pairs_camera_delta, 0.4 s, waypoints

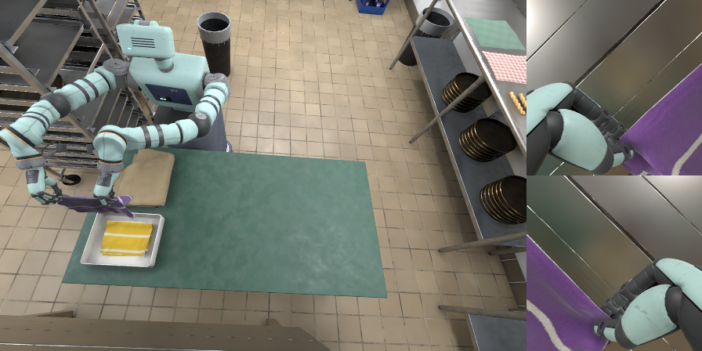R -652 73 748, 7 60 80, 8 79 -60, 0, tips 13 28 104, 17 41 105, 3 41 105. L -492 79 754, -20 59 78, 9 -79 61, 0, tips 12 -29 104, 18 -41 105, 5 -42 106. Base. Camera 1147, 7 -43 -90

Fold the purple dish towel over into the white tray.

R: position x=+7 y=+1 z=-1 rotation rx=+0.0 ry=-0.3 rz=+0.2 grip=-1 thumb thumb_x=+2 thumb_y=+20 thumb_z=-8 index index_x=+0 index_y=-13 index_z=-6 middle middle_x=+1 middle_y=-5 middle_z=-3 | L: position x=+7 y=+2 z=+0 rotation rx=+0.1 ry=-0.4 rz=+0.2 grip=+1 thumb thumb_x=+3 thumb_y=-17 thumb_z=-7 index index_x=-3 index_y=+14 index_z=-7 middle middle_x=-1 middle_y=+8 middle_z=-4 | base forward=+2 left=-22 turn_left=-1.1
